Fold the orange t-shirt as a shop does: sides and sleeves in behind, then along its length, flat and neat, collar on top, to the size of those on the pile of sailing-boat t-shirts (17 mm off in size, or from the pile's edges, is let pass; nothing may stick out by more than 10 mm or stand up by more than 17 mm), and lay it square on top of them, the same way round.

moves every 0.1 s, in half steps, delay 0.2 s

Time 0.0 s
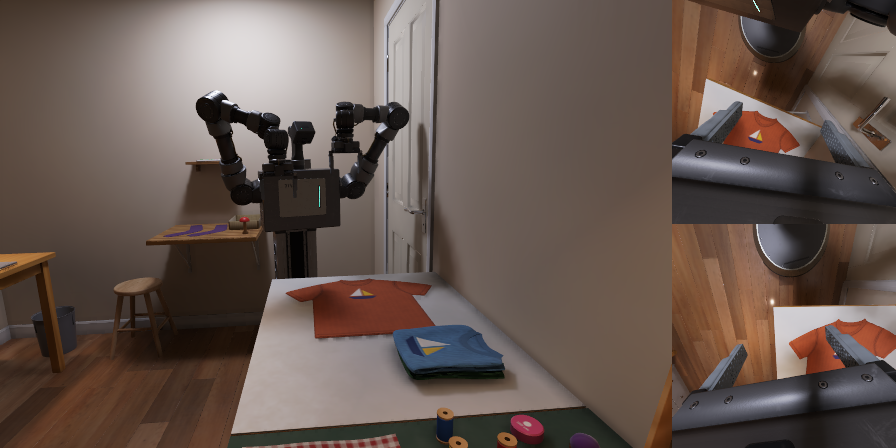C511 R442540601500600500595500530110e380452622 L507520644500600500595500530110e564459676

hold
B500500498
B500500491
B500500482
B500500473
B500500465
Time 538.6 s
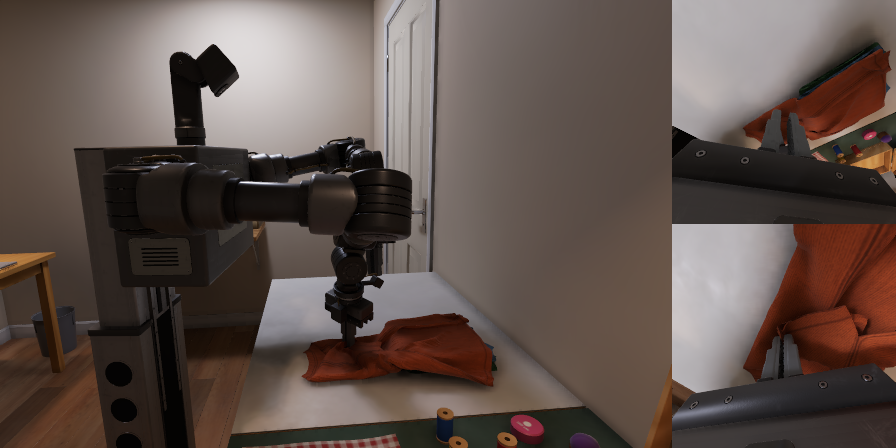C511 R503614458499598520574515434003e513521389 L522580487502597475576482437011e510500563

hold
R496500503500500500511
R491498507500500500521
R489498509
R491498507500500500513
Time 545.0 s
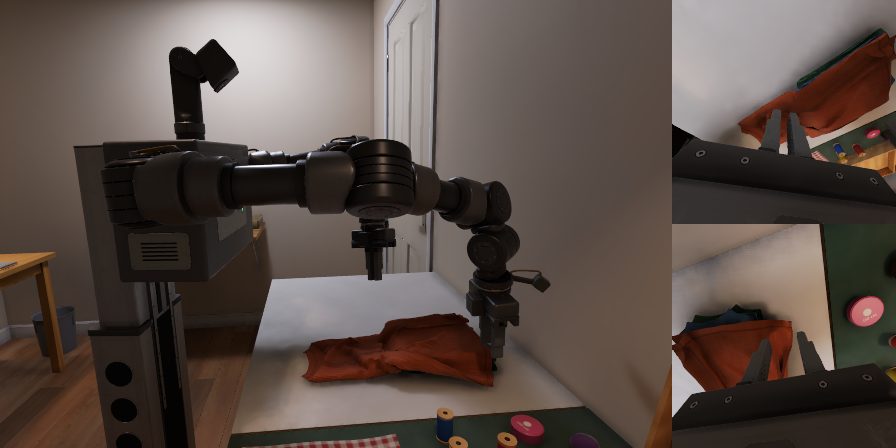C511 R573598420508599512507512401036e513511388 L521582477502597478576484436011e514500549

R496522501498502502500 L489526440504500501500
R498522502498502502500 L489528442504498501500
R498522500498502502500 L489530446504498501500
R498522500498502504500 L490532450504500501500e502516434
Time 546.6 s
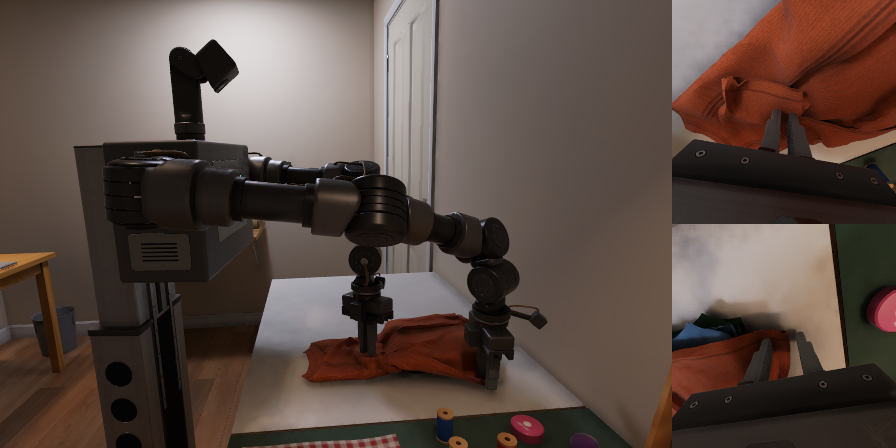C511 R571616421502600507499507400033e513525402 L513613444501600490576493435011e515521507

hold
R500500500500500500500 L500500500
R500500500
hold
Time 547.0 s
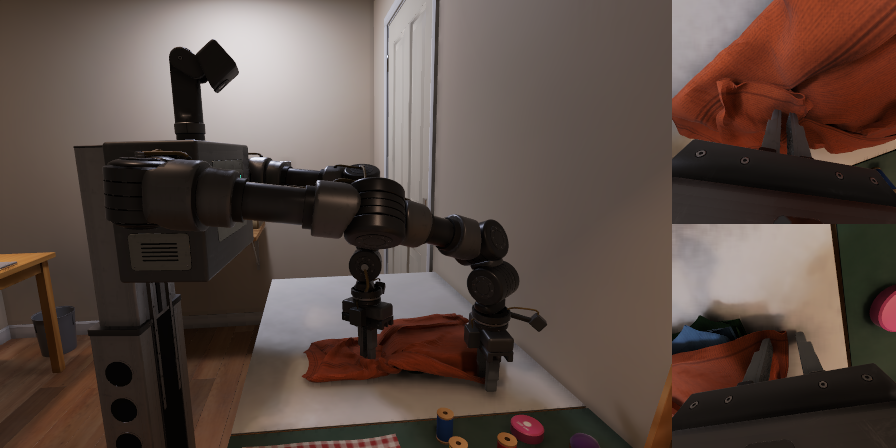C511 R571616421502600506499506400033e513525402 L513615444501600491576493435010e515521506

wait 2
R500502500 L500502500
R500504500 L500504500
R500506500
R500504500 L500504500
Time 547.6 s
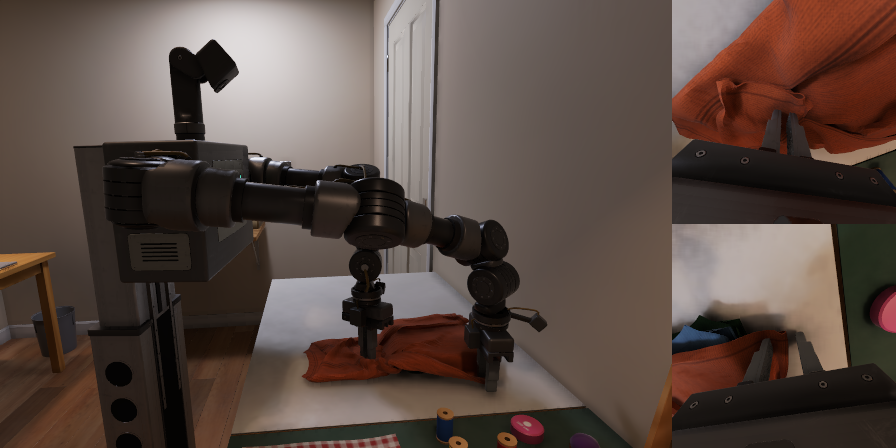C511 R572617421502600506499506400033e513526403 L513615444501600491576493435010e515522506

R500504500
R500504500 L500504500
R500506502 L500502500
hold
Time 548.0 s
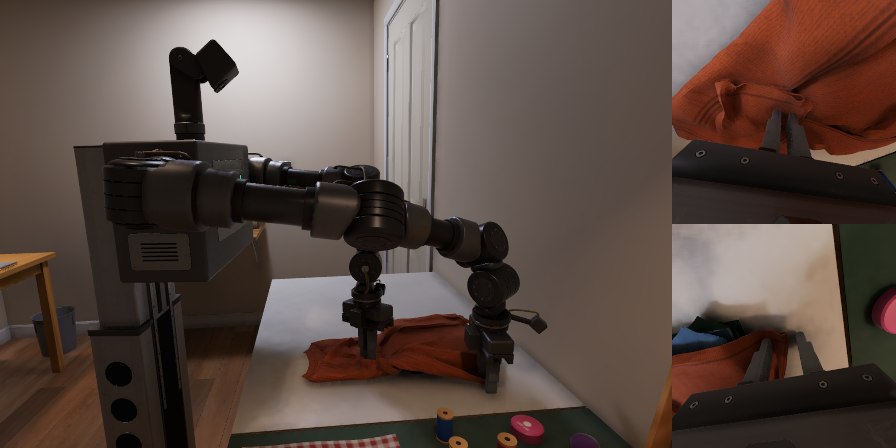C511 R572617421502600506499506400033e513527403 L513616444501600491576493435010e514522506

hold
hold
R498504502500500500492
hold
R499504504500500500486
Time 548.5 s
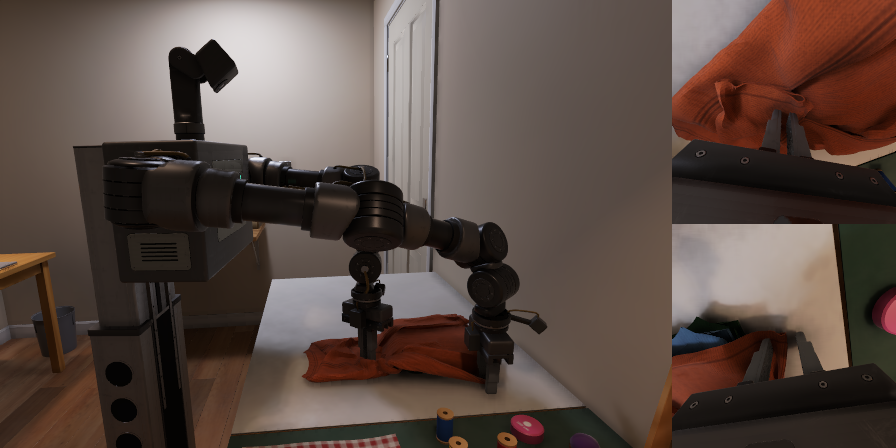C511 R572618421502600506499506400034e513527403 L513616444501600491576493435010e514522506

R499504504
R499504504500500500490
hold
R500506500500500500497
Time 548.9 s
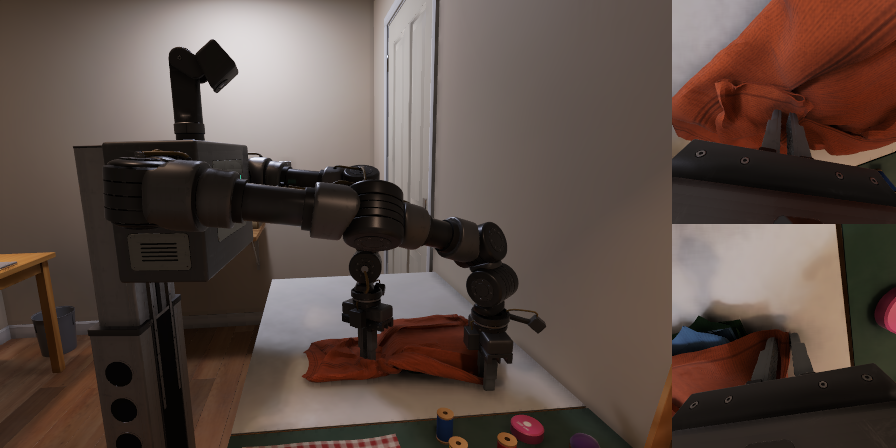C511 R571618422502600506499506400013e513526403 L513616444501600491576493435010e514522506

R500506502
R500504502
R500504502
R500506502500500502495
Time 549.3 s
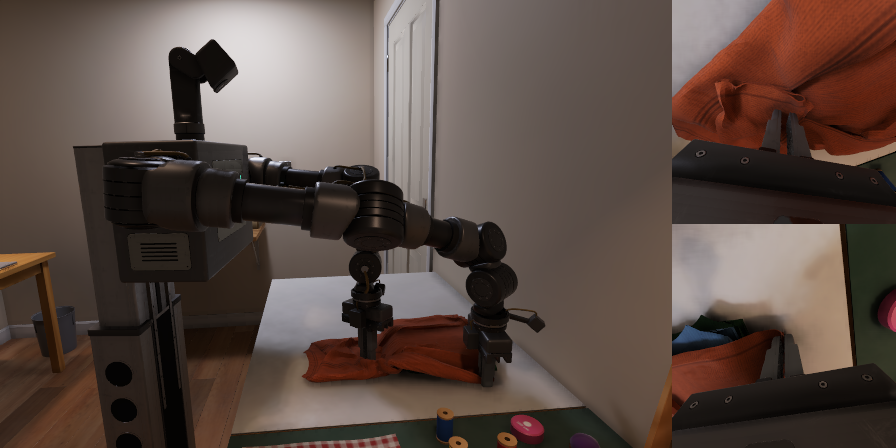C511 R572617423502600507499507400004e513526404 L513616444501600491576493435010e514522506

hold
R498504500
hold
hold
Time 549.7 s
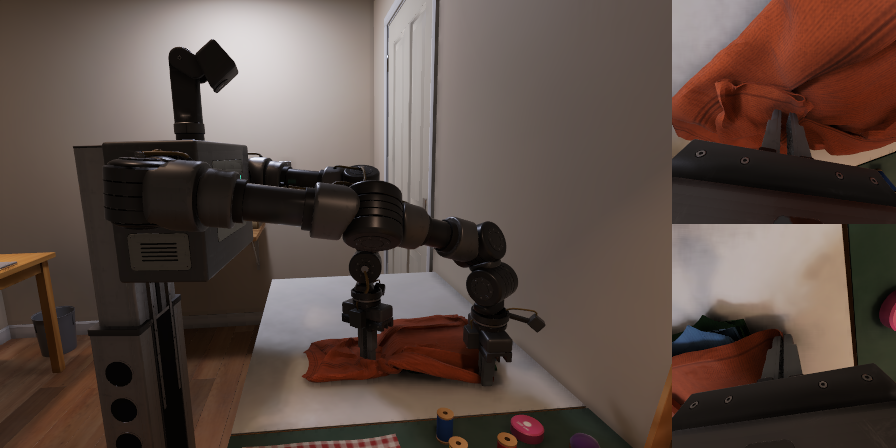C511 R572617423502600507499507400003e513527405 L513616444501600491576493435010e514522506

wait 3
R500500498
R501492496500500498500
R501482496
R501472494500500498500
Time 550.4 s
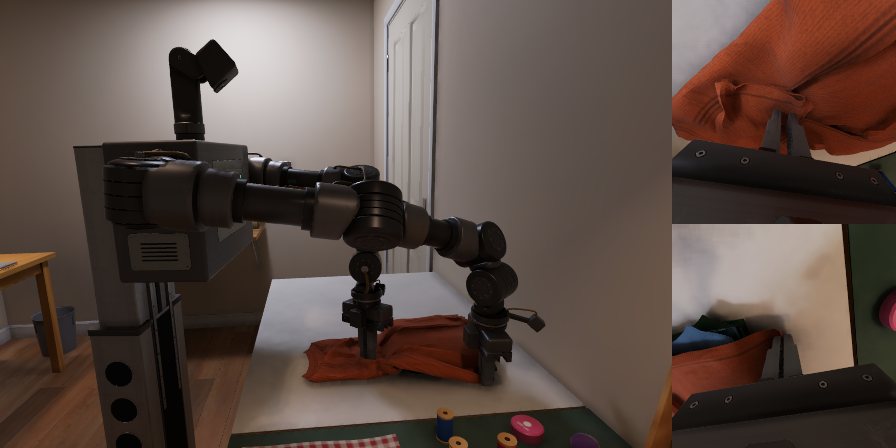C511 R572617423502600507499507400002e513526404 L513616444501600491576493435010e514522506

R502466496501498496500
R502464496502498496500
R502464500
R504464501502498498500
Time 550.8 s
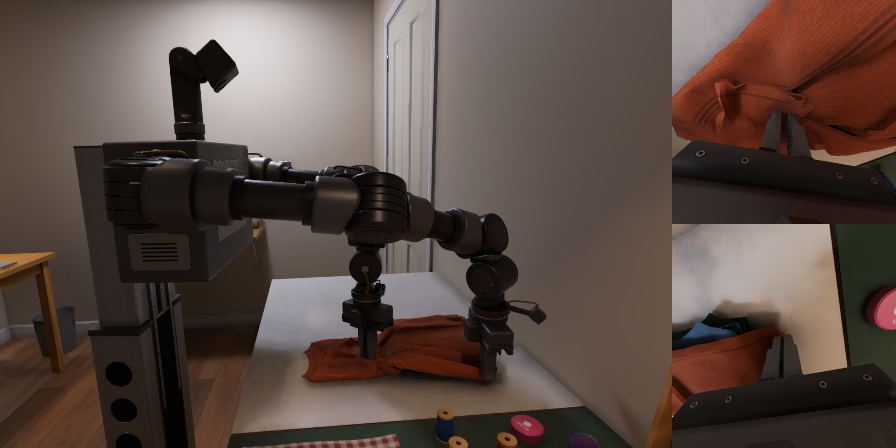C511 R572612422504600507500507400002e514520397 L513616444501600491576493435010e515522506

R503464506501498496500
R504464513501496494500
R503468521501496494500
R507470523501496494500
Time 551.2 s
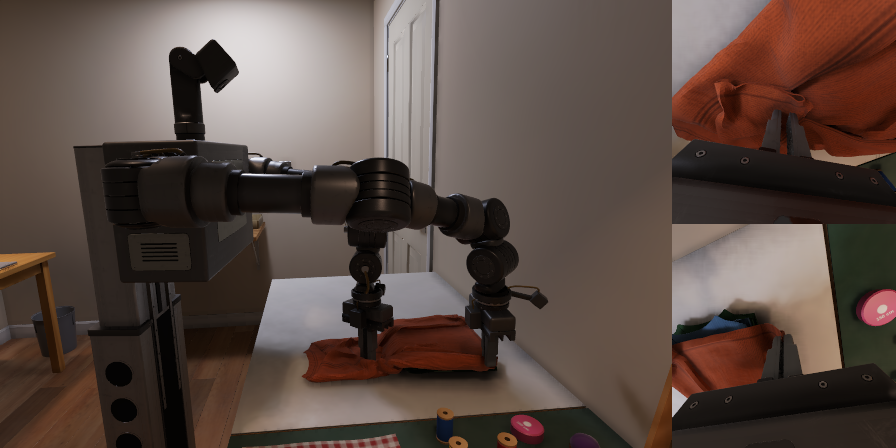C511 R573604422506599508501508400002e514515394 L513616444501600491576493435010e514522506

R507478527499496496500
R504482529496496498500
R504488531496496498500
R504492529496496498500
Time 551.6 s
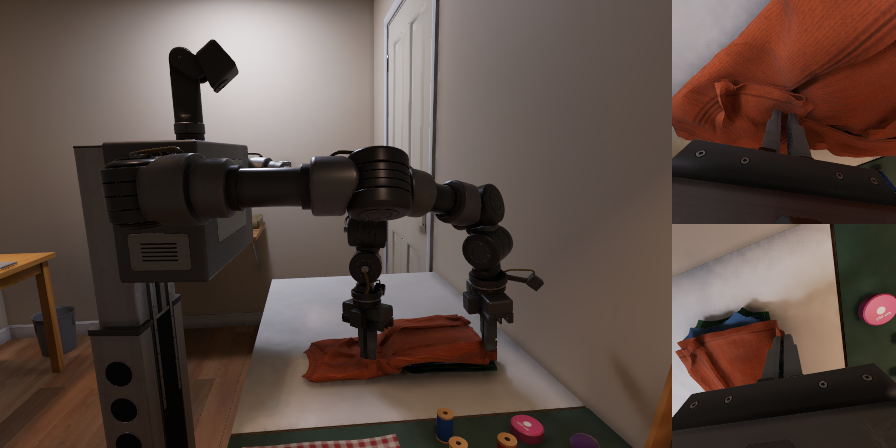C511 R574599428510599508505507400002e514512397 L513616444501600491576493435010e514522506

R503496525496496498500
R502498518
hold
R502500502
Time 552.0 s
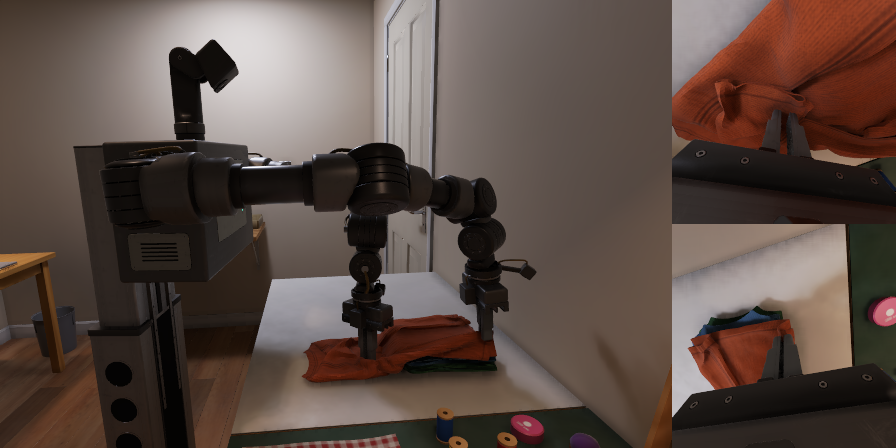C511 R575597433511599505508505400002e514511403 L513616444501600491576493435010e514522506

hold
hold
hold
hold
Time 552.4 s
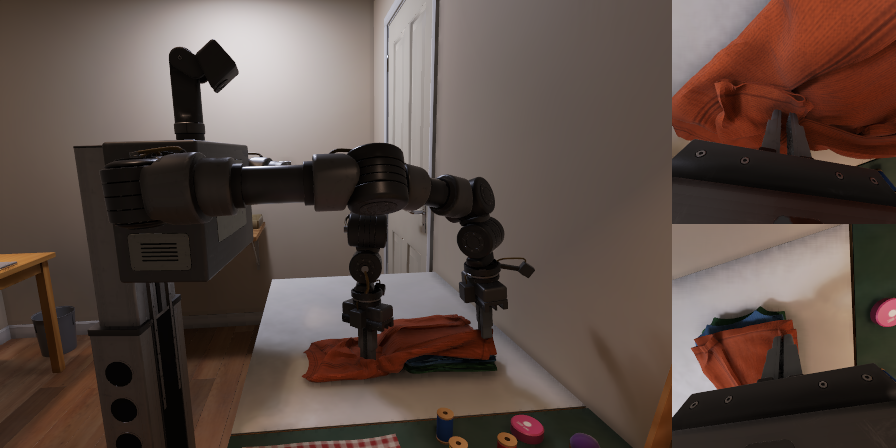C511 R575597434511599505508505400002e514512403 L513616444501600491576493435010e514522506

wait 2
R501498504500500498500
R505498509
R510496513500500498500
R512496518500500498500
R512496520501500496500
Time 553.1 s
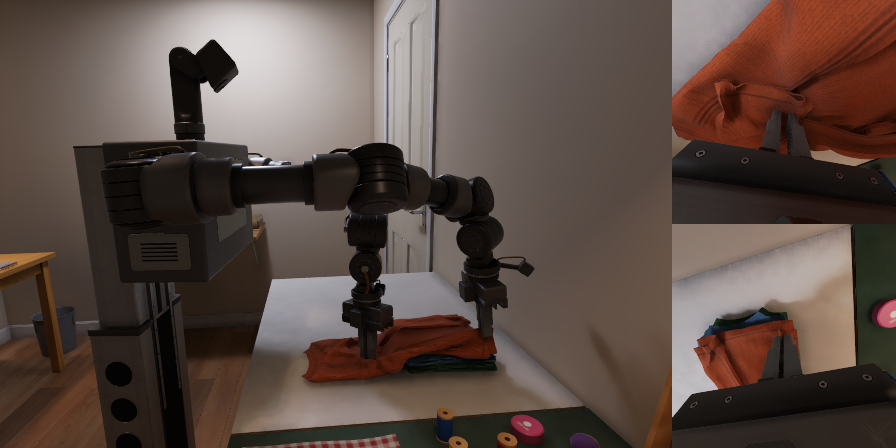C511 R576597435512599506508505400002e514512405 L513616444501600491576493435010e514522506

R509500521501498496500
R505504521499500496500
R503506523
R503510527498500498500
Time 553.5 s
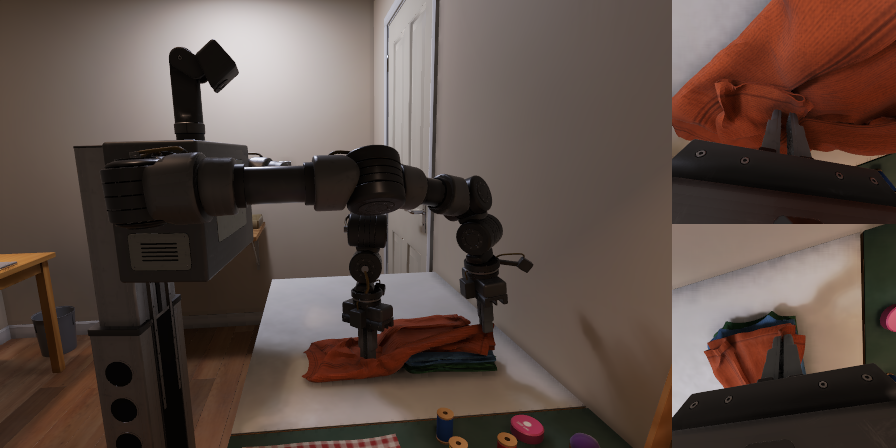C511 R578596439514599506508505400002e513513410 L513616444501600491576493436010e514522506

R503512525
R501514522501500496500
R500514518
R500516518
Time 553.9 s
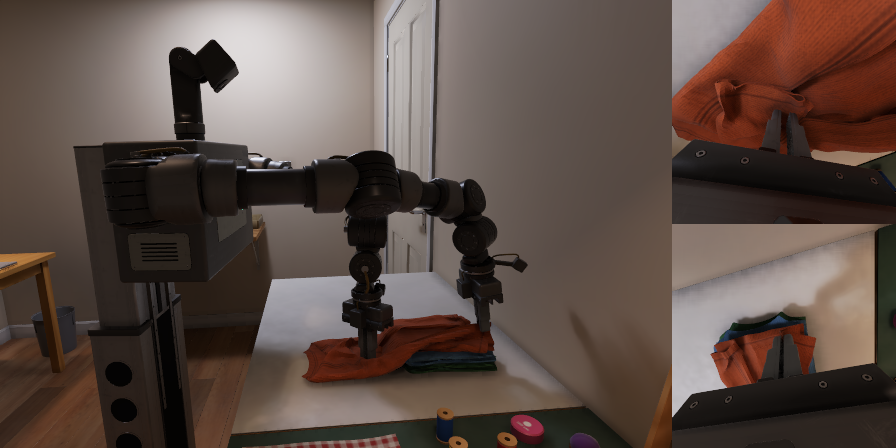C511 R578599444516599505508504400002e513515415 L513616444501600490576493436010e514522506

R500516516
R500514514
R499510508
hold
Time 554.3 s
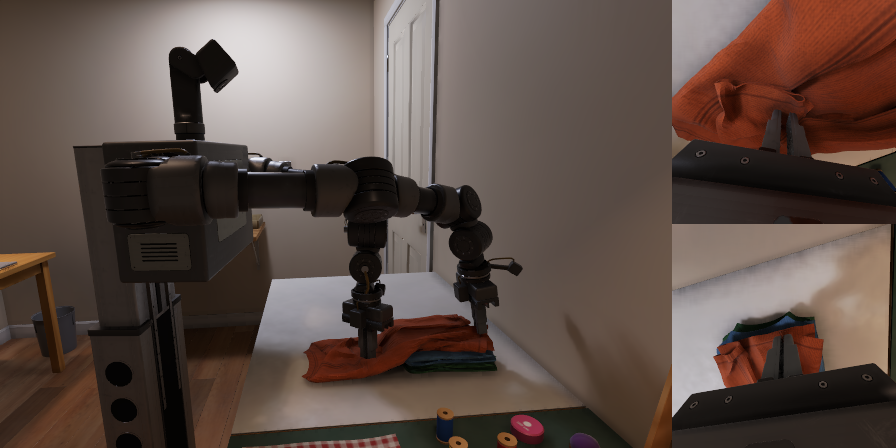C511 R578602448517598505508504400002e512518418 L513616444501600490576493436010e515522506

hold
hold
hold
R502502502
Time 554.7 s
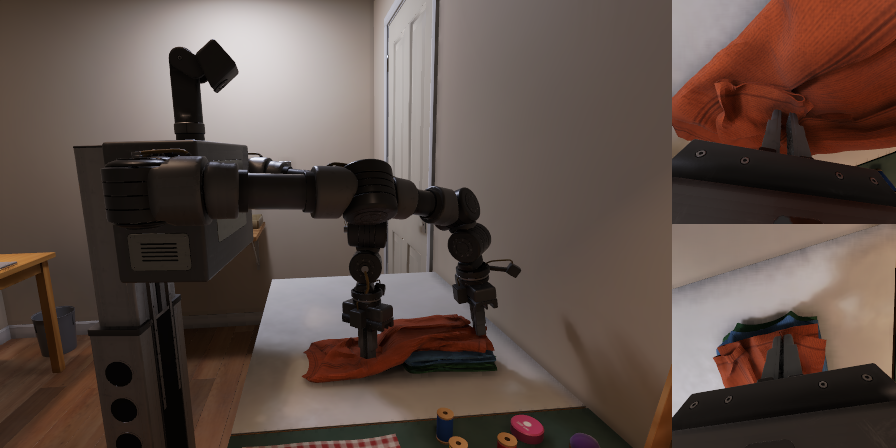C511 R578603448517598505508504400002e512518419 L513616444501600491576493436010e515522506

R500506502
R499510504
R499510504500498498500
R499510504
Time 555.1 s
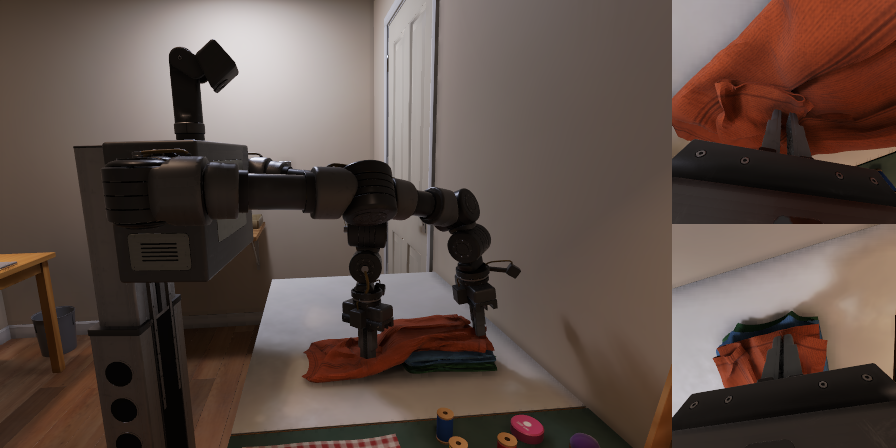C511 R578604448517598505508504400002e512519419 L513616444501600491576493436010e515522506

R500508502
hold
hold
hold
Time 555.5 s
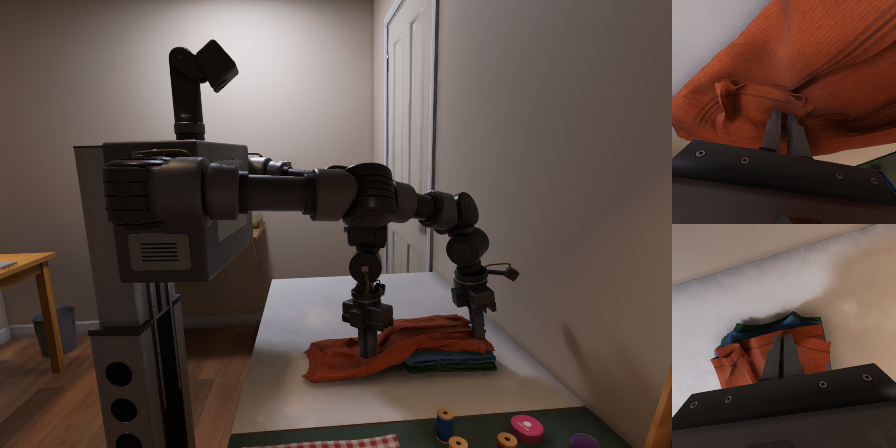C511 R577605449517598505509504400002e512520419 L513616444501600491576493436010e515522506

R499500504500500500512
R501500510500500502522
R500500514
R498500516500500500518
R499500510
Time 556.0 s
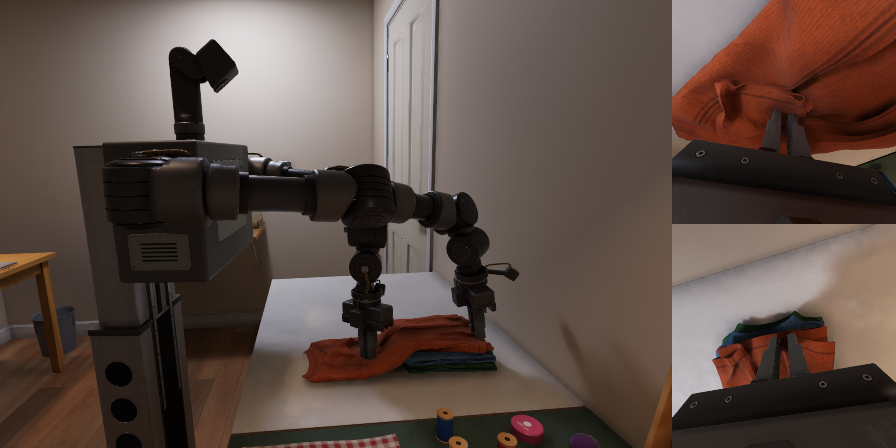C511 R578605451517598505509504400024e511521423 L513616444501600491576493435010e514522506

R499500508
hold
hold
hold
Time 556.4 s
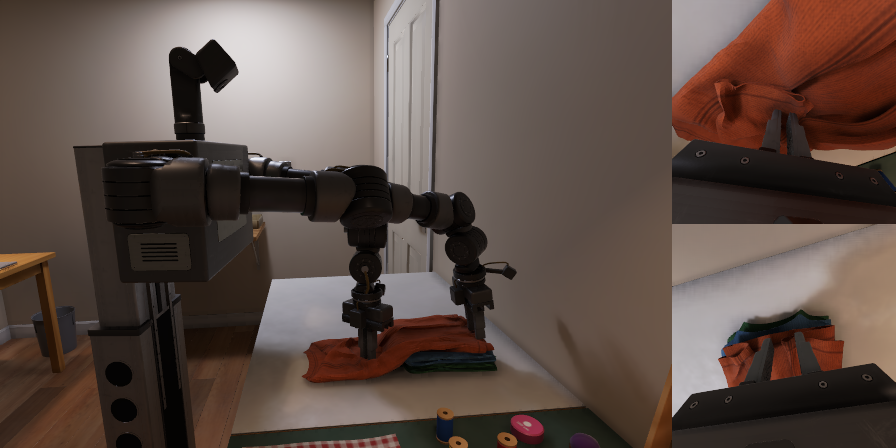C511 R577605452517598505509504400030e510521425 L513616444501600491576493435010e514522506

hold
R498490498 L500492500500500500504
R497476496500498500500 L500482500500500500503
R495460495502496498500 L500466500
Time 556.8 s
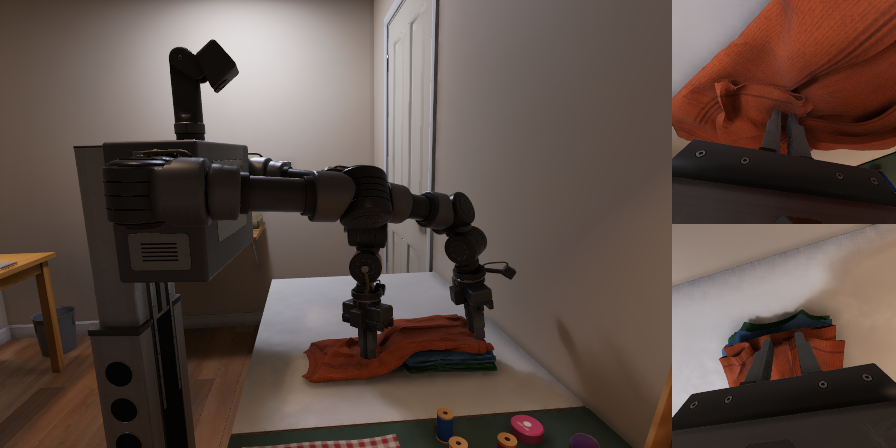C511 R577605452517598505508504400030e510521424 L513616444501600491576493435010e515522506

R493452495502494498503 L498458502
R491448493502486498500 L498454502498498500500
R487454494502476498500 L498458502498496500505
R485458494502468498500 L499460504500490502500
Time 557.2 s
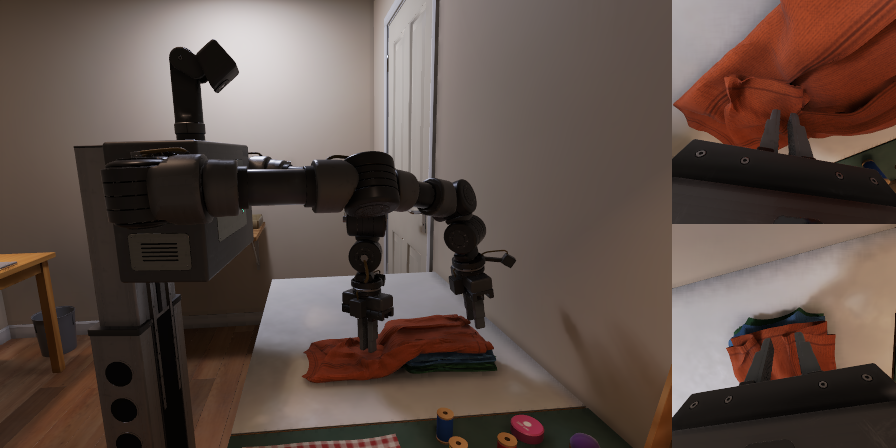C511 R576596451518598507514505401033e513512415 L513608444501599490576493436013e515517508

R483460494502464498500 L499464508500486502508
R481460492502464498500 L497466510500482502500
R479460491500464498500 L496466514500482502503e502464514
R477462493500464498503 L496466516500482502500
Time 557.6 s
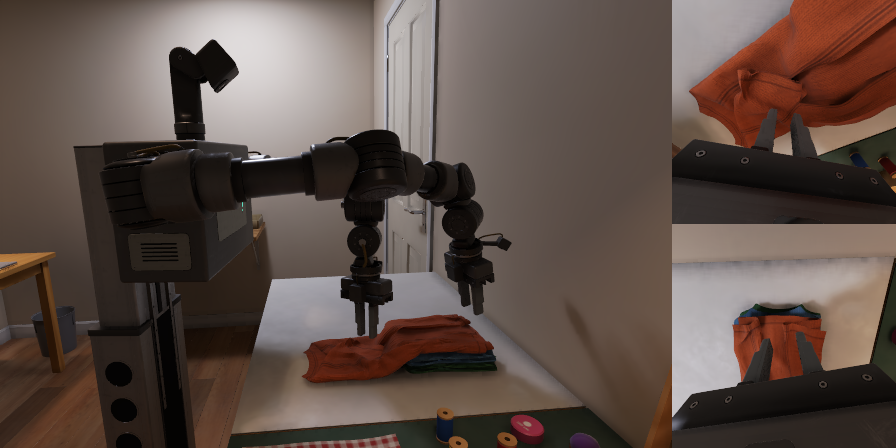C511 R573587450517598513537506407033e513504404 L513600446501599490582493443021e516512511

R475464493502464498500 L496466520500482502503
R470468494502464500500 L495470524499482504500e501470524
R471466492502464500500 L495470526499482504500e499458524
R469468492502464498500 L492472529500482502500e499462526
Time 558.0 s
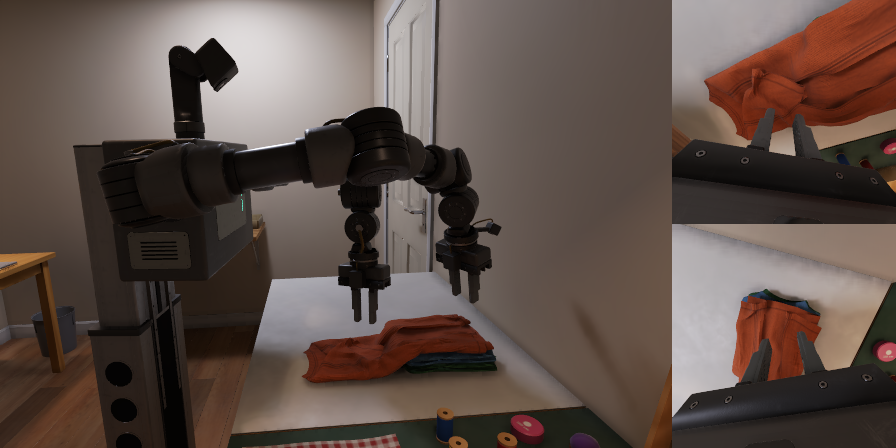C511 R567580448514597518560506420036e512497396 L512593450501599489589494455027e516505515

R467468492502464498503 L492472531500482502505
R465470492500464498500 L492474533500482502500
R463474491500464498500 L494476535500482502503
R461476491502462498500 L493478539500482502500
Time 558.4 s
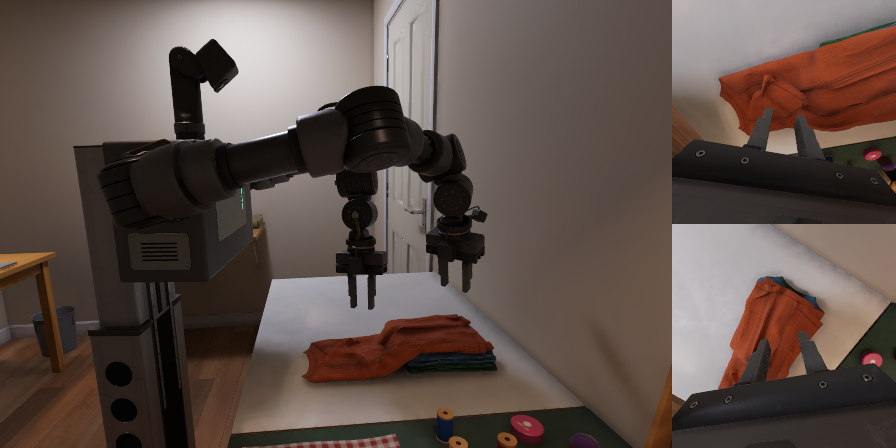C511 R561573446511597522579505438039e511491388 L511588456501599489594496467032e516499521

R459478491502464498500 L491480541500482502503
R457480491502464498500 L491482543500482502500
R455482492502464498503 L490484545500482502503
R453486492500464498500 L490488549499482504500e494478550
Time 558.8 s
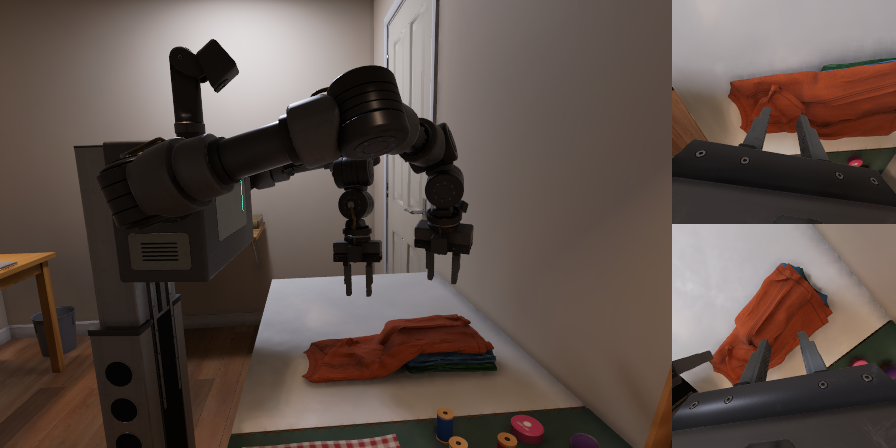C511 R552568445506597525592504461039e508486381 L509583464501599489598496479038e516497530

R451488492500464498503e487476476 L490490551499482504500e490466547
R451490490500466500500 L490492551500482502500e490472549
R455492490502468500500 L490494547500484502503e492488549
R465498492502476500500 L491496537500488502500
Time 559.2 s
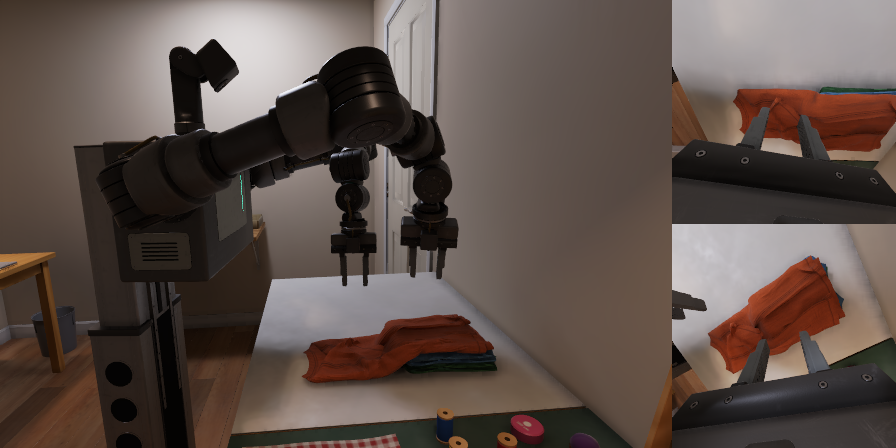C511 R542566443501596527599503486043e505482375 L507581475501599488600498492041e514492540

R474500495502482500500 L495498528500492502500
R486500498 L498500514
R496498499500498500500
hold
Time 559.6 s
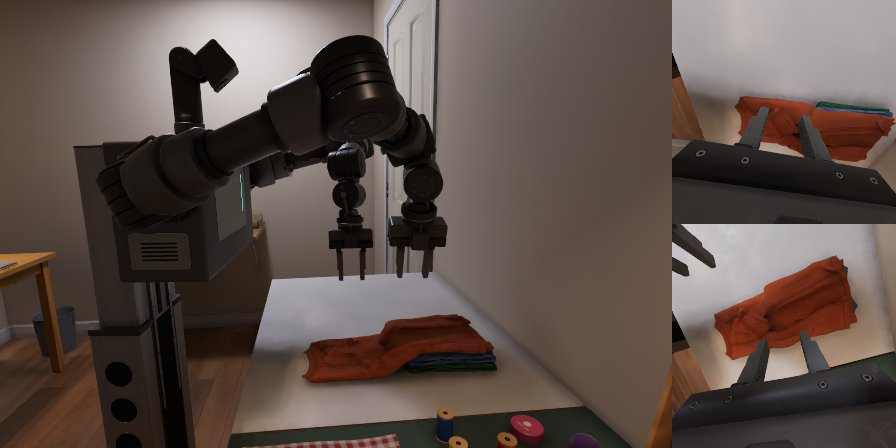C511 R537566442498596528600503499043e504481372 L506581481501599488600499499044e513492546

R500500500
hold
R496504499 L498502500
R490510497 L496506498
R485518492498498500500 L495508493502498500500
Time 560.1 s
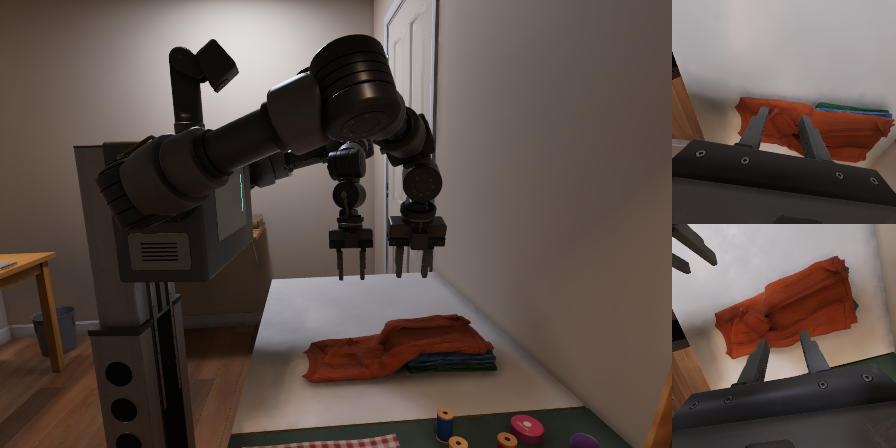C511 R537565442498596528600503499043e504481372 L506581481501599488600499499044e513492546

R477526489496498499500 L493512489
R470534486496498499500 L490516485
R462542483496498501500 L486520484500498500500
R456546480496498501500 L482524482502498500500
